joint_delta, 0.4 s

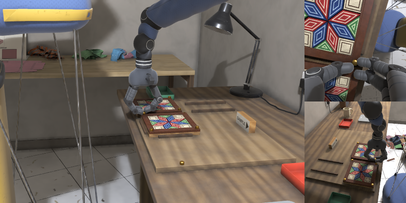R joints 74 -2 -119 108 -68 -24 20, 410 164 47, 0 0 -100, -100 0 0, 3, tips 0 -15 159, 15 13 160, -15 8 158. Torso joints 880. Camera 3 -1044 497, 33 89 -30, 94 -34 3

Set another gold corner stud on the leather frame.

R499499499498501499500502t500498500i500501500m500502500
